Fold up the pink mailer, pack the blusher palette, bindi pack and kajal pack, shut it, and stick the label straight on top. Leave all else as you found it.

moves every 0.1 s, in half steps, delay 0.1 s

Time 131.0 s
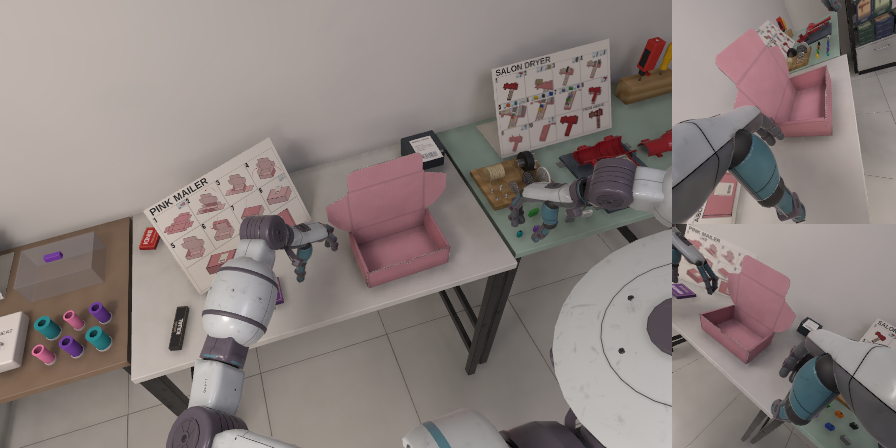C550 R594740436485598491449500586041t521527654i530589655m505589654e718681365 L454759434499600500440499420109t521507653i530377654m506378654e414720307

L405528486499442504500
L404532490501442506500
L406536490502442508500
L406534492500442508500
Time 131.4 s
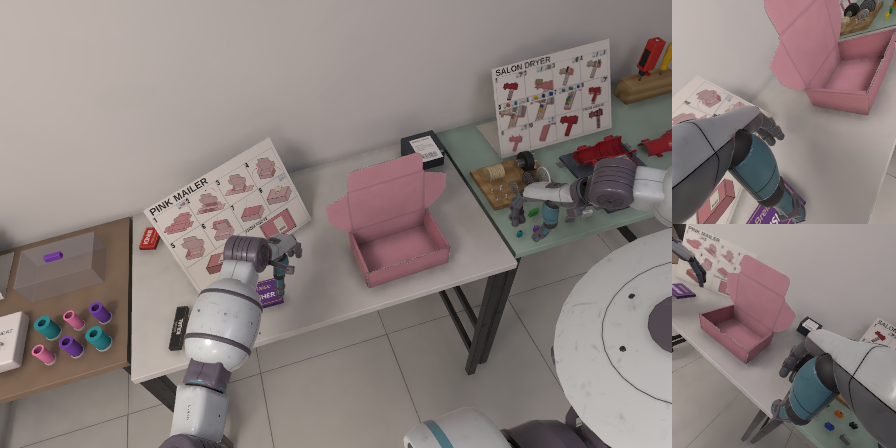C550 R595741436485598491449500586041t521527654i530589655m505589654e718681365 L436764431497600498474498403109t521507653i530377654m506378654e410719295

L414532492499446506500
L425528494499454506500
L448522495499468506500
hold
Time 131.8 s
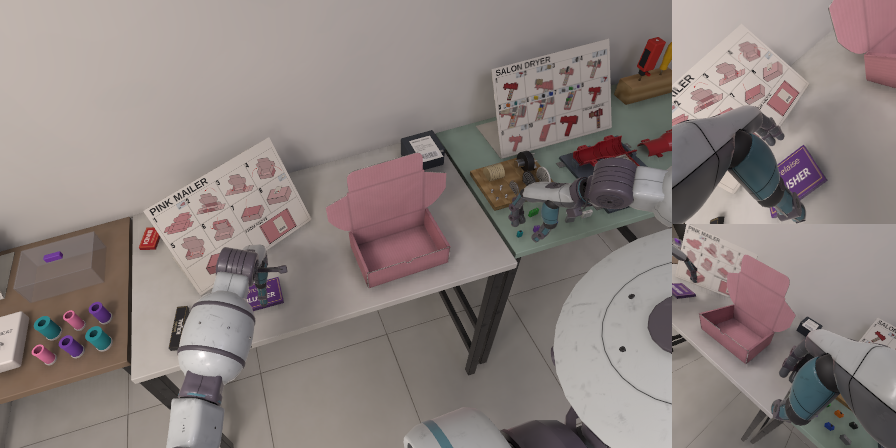C550 R594741436485598491449500586041t521527654i530589655m505589654e718681365 L415771428495600496519497402109t521507653i530377654m506378654e410721291

L496502501
L502500500500500502500
hold
L500502500
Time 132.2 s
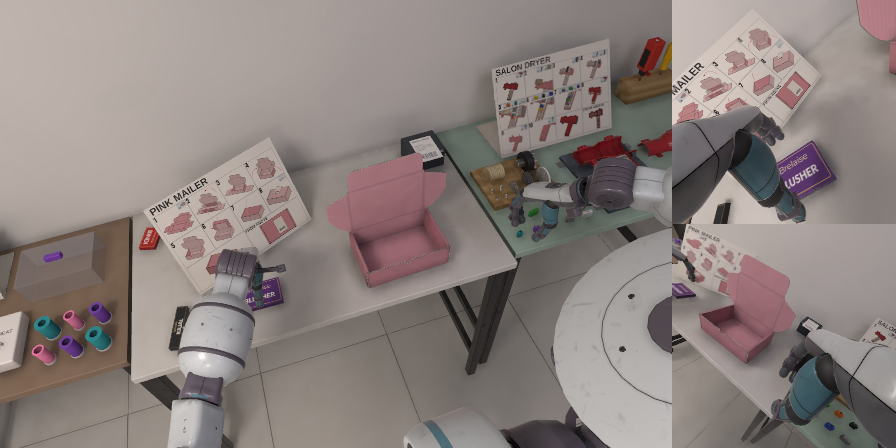C550 R594741436485598491449500586041t521527654i530589655m505589654e718681365 L412772428493600496525498403109t521507653i530377654m506378654e410721291

L498514502
L497538503
L496556501500498500500
L496560501
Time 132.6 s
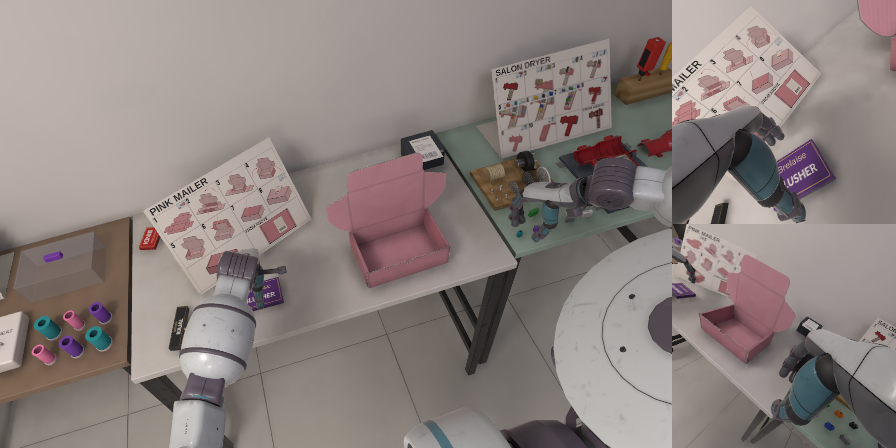C550 R594740436485598491449500586041t521527654i530589655m505589654e718681365 L412774428493600496525498403109t521507653i530377654m506377654e411722291

L497548503
L498536500
L500522500
hold
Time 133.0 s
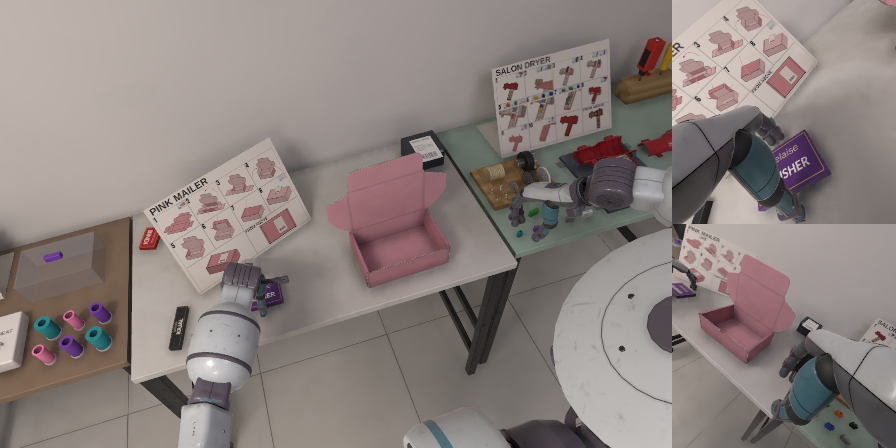C550 R594741436485598491449500586041t521527654i530589655m505589654e718681365 L411786429493600496526498403109t521507653i530377654m506378654e413726291

hold
Lm500499501
hold
Lt500496500i500505500m500504500
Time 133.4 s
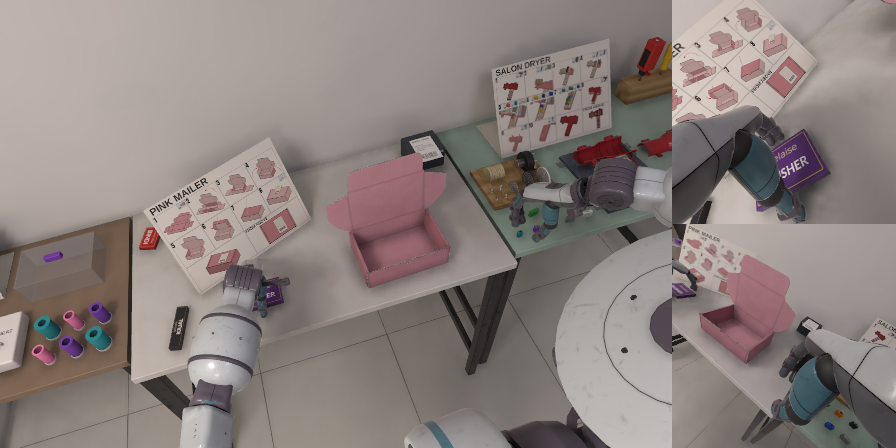C550 R595741436485598491449500586041t521527654i530589655m505589654e718681365 L411786429493600498526500403109t521507653i530377654m506378654e413727291

Lt500495500i500506500m500506500
Lt500495500i500506500
L500508498t500495500i500508501m500506501
Lt500495500i500508501m500506501
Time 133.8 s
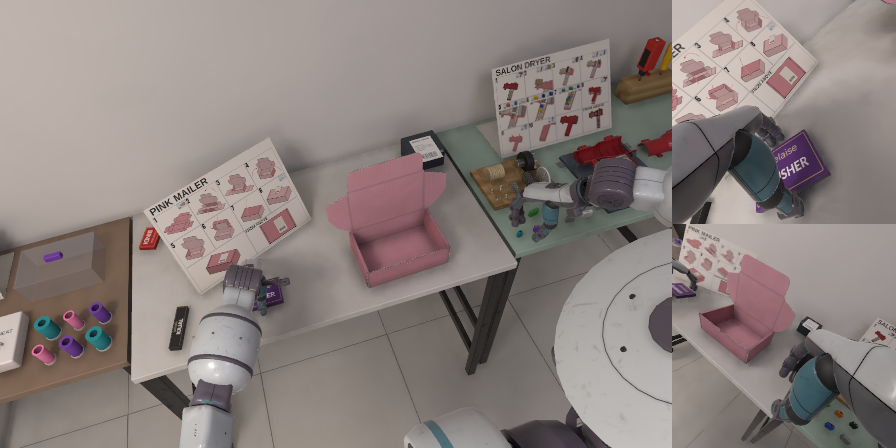C550 R595741436485598491449500586041t521527654i530589655m505589654e718681365 L411786429493600498526500403100t521501653i530380654m506382654e413727291

Lt500495500i500508501
Lt500495500m500505500
Lt500496500i500507500m500505500
Lt500501500m500505500
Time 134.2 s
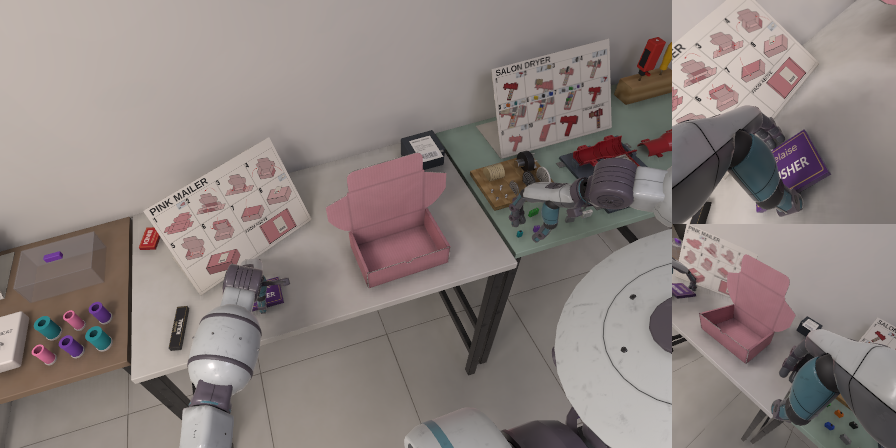C550 R595741436485598491449500586041t521527654i530589655m505589654e718681365 L411786429493600498526500403090t521496653i530384654m506387654e413727291

Lt500502500m500505500
Li500508501m500505500
Li500508501m501500500
Lm500499500
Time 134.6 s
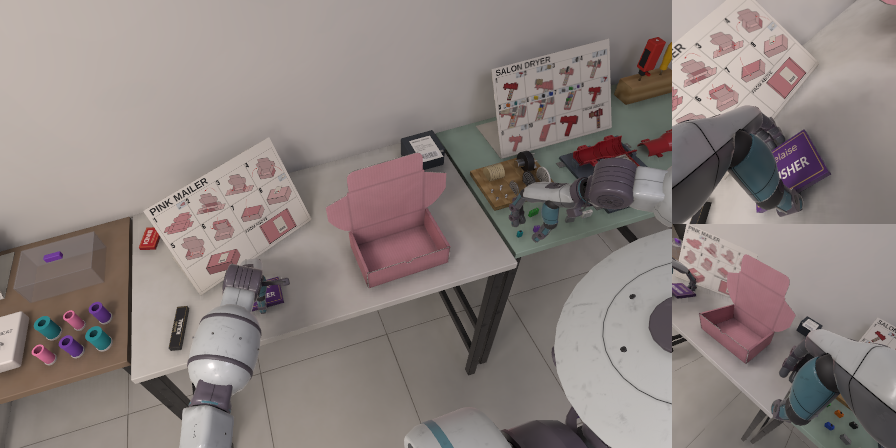C550 R595741436485598491449500586041t521527654i530589655m505589654e718681365 L411786429493600498526500403087t521497653i530386654m506392654e413727291

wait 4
Lt500498500i500503500m500501500
Lt500494501i500505501m500502500
Lt500490501i500508501m500503500
Lm500503500
Lt500493500m500504500
